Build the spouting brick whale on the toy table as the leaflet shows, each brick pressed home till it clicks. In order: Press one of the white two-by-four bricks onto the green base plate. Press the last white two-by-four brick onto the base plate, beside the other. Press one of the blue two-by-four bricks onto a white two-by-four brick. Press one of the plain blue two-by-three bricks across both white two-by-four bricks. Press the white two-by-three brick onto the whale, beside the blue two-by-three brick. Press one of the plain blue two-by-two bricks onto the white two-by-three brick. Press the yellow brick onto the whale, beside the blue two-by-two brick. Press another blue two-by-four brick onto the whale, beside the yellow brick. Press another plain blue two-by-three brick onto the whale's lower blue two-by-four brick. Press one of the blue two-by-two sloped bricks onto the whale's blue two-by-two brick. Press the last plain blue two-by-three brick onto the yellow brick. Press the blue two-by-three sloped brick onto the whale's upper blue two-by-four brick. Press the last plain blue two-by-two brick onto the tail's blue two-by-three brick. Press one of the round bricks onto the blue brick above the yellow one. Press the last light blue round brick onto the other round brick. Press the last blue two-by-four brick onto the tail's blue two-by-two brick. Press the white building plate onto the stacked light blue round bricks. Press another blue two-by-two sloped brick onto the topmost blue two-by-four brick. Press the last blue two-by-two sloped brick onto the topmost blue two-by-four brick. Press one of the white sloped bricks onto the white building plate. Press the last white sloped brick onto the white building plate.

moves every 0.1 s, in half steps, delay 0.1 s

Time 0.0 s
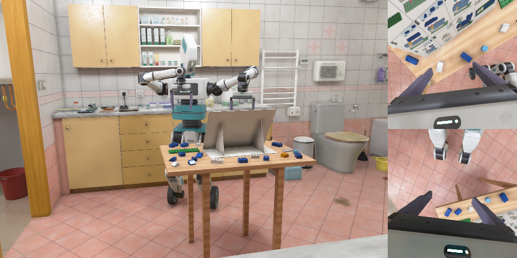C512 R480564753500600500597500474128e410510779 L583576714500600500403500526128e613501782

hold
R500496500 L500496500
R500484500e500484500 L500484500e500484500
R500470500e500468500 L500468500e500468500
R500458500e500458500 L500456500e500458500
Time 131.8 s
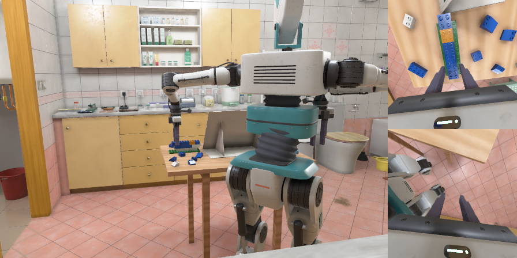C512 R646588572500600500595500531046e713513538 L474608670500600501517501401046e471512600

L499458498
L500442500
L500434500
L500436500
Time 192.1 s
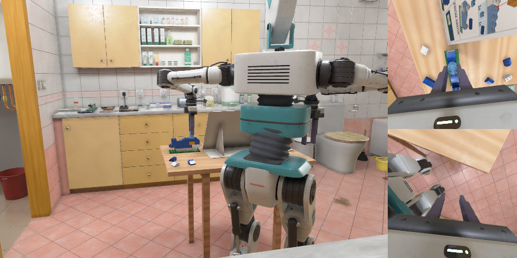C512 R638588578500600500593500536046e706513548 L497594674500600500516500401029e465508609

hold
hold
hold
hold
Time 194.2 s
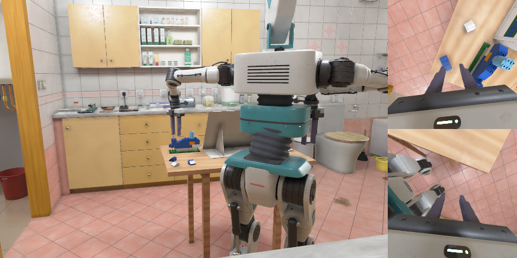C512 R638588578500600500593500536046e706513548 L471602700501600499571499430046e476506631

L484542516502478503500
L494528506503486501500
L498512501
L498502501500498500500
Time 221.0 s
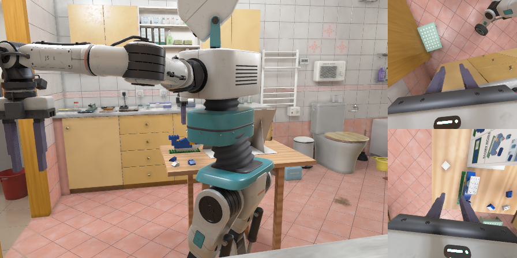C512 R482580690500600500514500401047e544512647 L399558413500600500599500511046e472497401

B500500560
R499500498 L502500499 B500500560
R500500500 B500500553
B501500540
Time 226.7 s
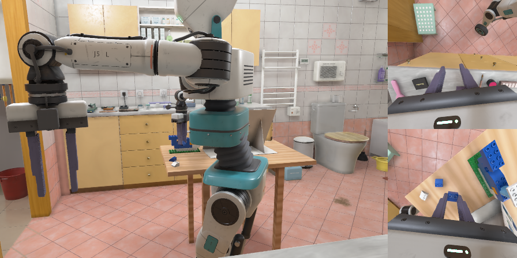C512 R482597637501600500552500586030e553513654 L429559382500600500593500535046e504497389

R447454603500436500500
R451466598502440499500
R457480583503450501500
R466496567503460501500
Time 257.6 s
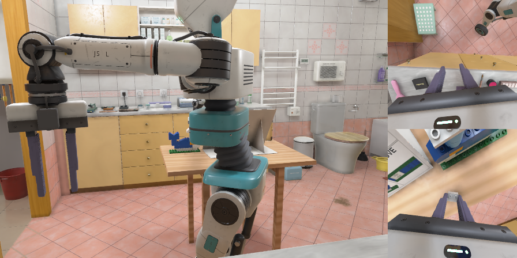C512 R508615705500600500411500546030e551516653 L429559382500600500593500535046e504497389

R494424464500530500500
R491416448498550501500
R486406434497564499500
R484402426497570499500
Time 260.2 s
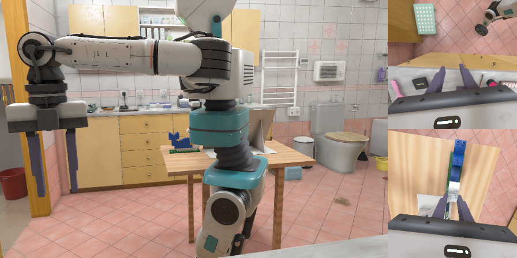C512 R501587675500600500485500599030e571505650 L429559382500600500594500535046e503497389

R501516497
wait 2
R499508498
R500502500500500500516
R500500500
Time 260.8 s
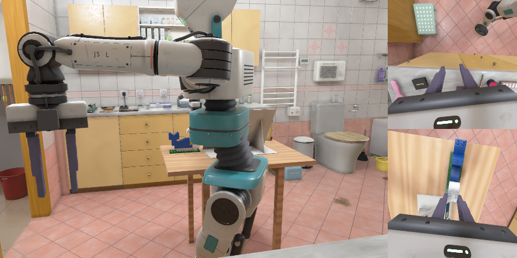C512 R501587675500600500485500599030e571505650 L429559382500600500594500535046e504497389

hold
hold
hold
hold
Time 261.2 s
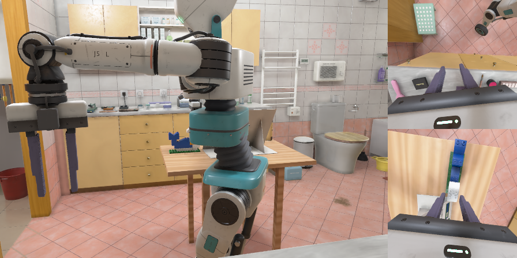C512 R501587675500600500485500599046e571505650 L429559382500600500593500535046e504497389

R500498500
R500490500
R500480500500500500534
R496468497
R490458494
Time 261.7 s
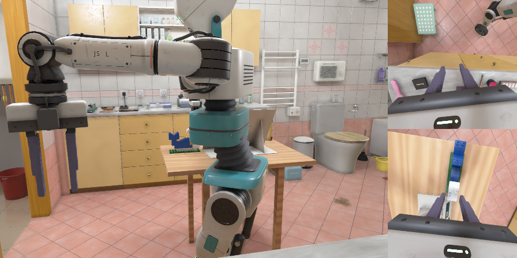C512 R501585675500600500485500599046e571505650 L429559382500600500593500535046e504497389

R472452483
R457448471
R446452464
R440458462
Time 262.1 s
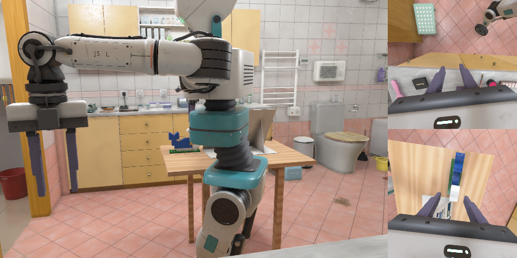C512 R496575671500600500485500599080e568505651 L429559382500600500593500535046e504497389

R449476466e453496510 Le498500501
R463498475
R476512486
R490520494
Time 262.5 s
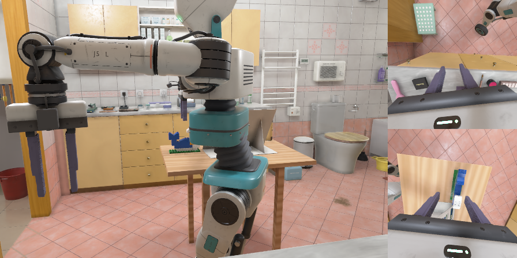C512 R485569664500600500485500599080e559504653 L429559382500600500594500535046e503497389

R497514499
hold
R500500500500500500500
hold
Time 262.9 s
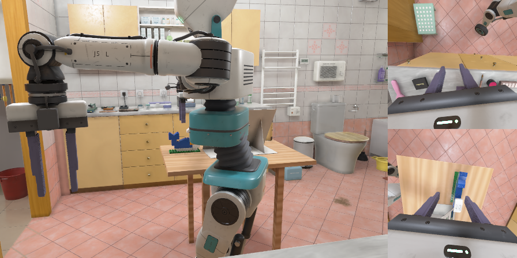C512 R483572664500600500485500599080e558505653 L429559382500600500594500535046e503497389

hold
hold
hold
hold
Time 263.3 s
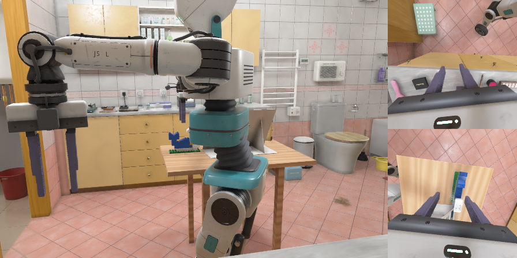C512 R483572664500600500485500599080e558505654 L429559382500600500593500535046e504497389

hold
hold
hold
hold
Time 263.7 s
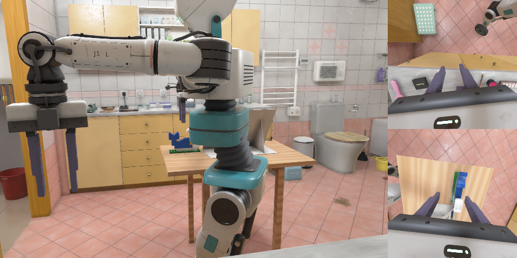C512 R483572664500600500485500599080e558505654 L429559382500600500593500535046e504497389

done
